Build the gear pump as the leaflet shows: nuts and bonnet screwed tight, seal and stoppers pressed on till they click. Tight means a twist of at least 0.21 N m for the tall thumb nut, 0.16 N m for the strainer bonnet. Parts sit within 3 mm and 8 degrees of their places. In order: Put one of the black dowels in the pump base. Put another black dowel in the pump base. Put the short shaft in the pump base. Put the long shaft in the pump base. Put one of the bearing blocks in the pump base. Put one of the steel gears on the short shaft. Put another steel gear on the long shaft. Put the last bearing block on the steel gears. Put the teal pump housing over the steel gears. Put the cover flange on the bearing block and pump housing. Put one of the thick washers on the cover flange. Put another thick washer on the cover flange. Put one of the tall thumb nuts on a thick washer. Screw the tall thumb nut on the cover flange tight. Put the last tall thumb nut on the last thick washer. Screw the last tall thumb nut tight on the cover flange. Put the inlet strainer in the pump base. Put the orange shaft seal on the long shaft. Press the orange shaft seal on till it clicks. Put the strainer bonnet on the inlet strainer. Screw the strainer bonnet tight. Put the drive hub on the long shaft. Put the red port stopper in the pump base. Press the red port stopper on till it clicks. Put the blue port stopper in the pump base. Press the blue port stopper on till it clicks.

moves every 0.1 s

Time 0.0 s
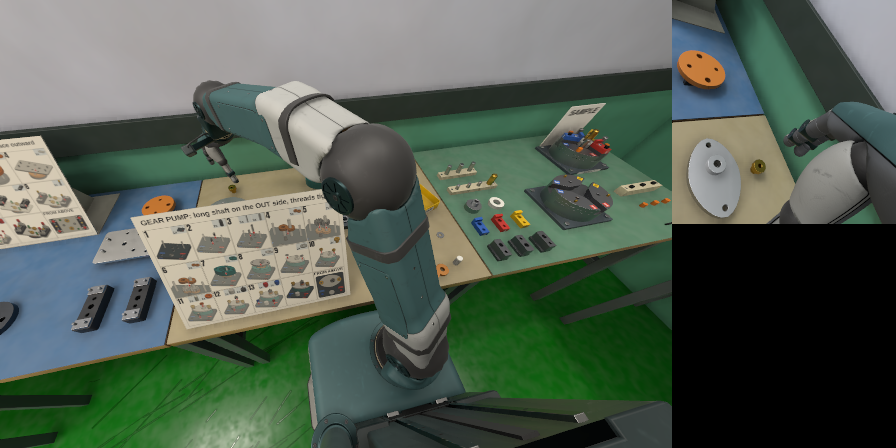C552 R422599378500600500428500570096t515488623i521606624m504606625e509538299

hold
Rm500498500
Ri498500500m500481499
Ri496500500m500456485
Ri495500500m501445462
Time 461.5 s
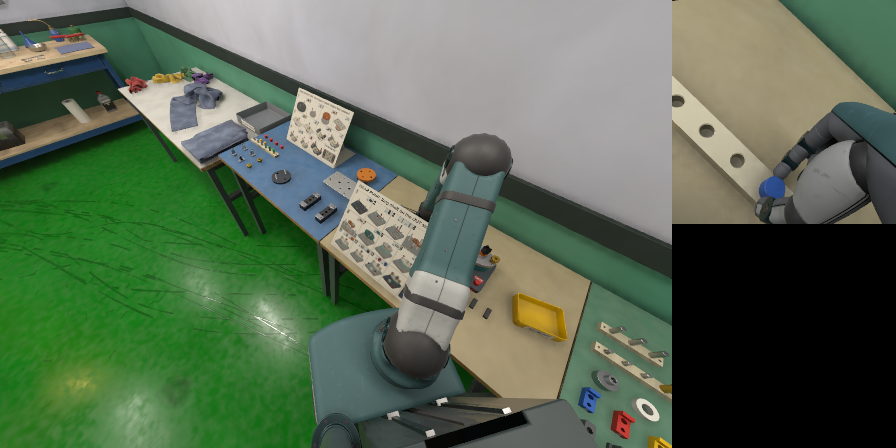C552 R581694394478597490557521579010t515529624i515564626m506543574e562561334

Rt500504500i501494500
Rt500502499i500496499
Rt501507498i501492497m500500498
Rt501512496i502487495m500500497
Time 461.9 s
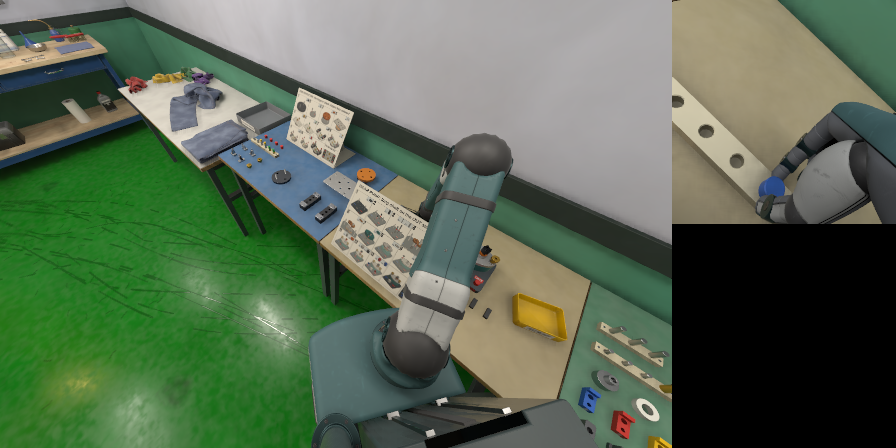C553 R581694394478597490557521579008t515530624i516562626m506543574e562561334

Ri502486495m500500497
Rt500512497m500500497
Rt500511497i502485495m500500497
Ri502486495m500500497
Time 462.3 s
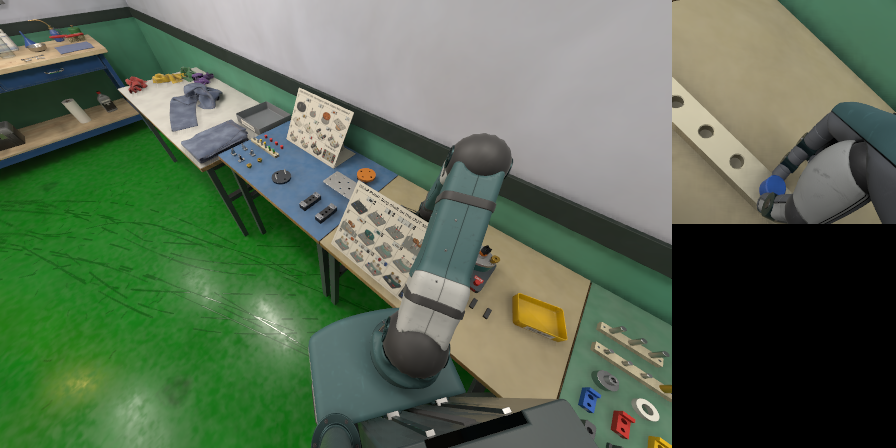C553 R581694394478597490557521579006t515532624i515562626m507544570e562561334

Rm500500497
hold
R500498499m500500497
R500494500
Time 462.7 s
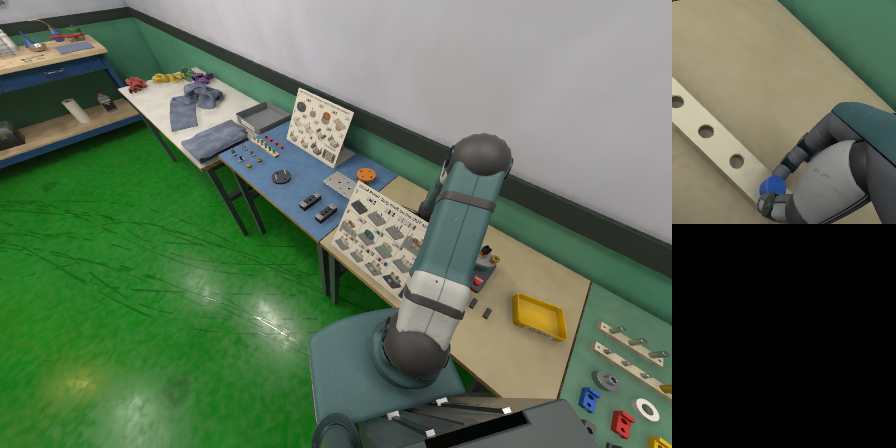C553 R581694394478597490557521579006t515532624i515562625m507544566e562561334

R501491501500501500500m500500497
R501490502
R501485502
R502477502t501511497m500501499
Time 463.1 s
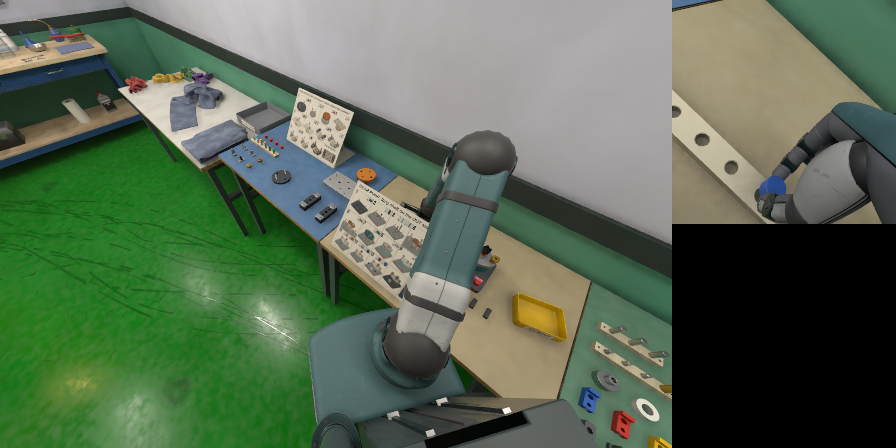C553 R581689394477597491558521579006t515532624i515561625m507544564e561558332

R504466501
R507457502500501500500
R510452503501502500500
R513452504501503500500
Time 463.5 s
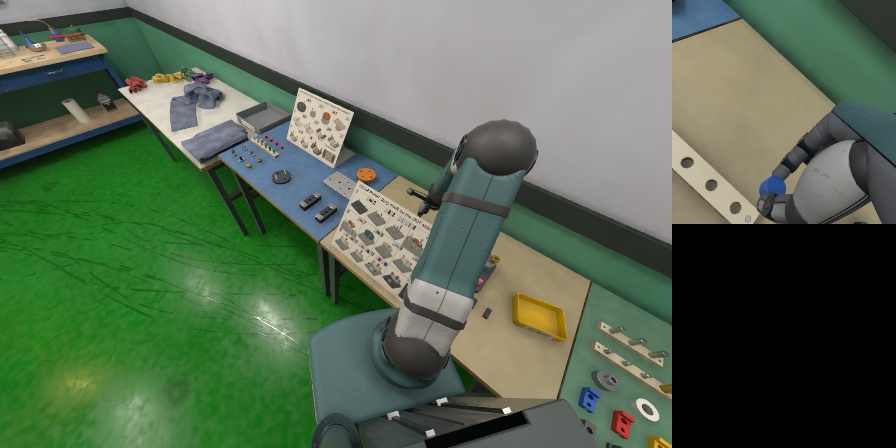C553 R584672396478597492559520578006t515531624i515561625m507545563e559548323

R516453504501503500500
R518453505501503499500
R519454506502503499500
R520454506502503499500
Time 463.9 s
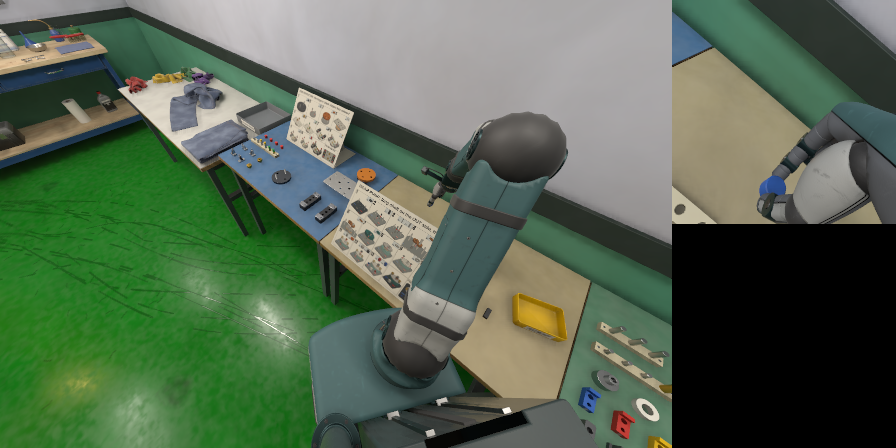C552 R592651398478598495563518575006t515531624i515561625m507545563e557541313

R521455506501503499500
R523456506501503499500
R524457506502504499500
R524457507502504499500
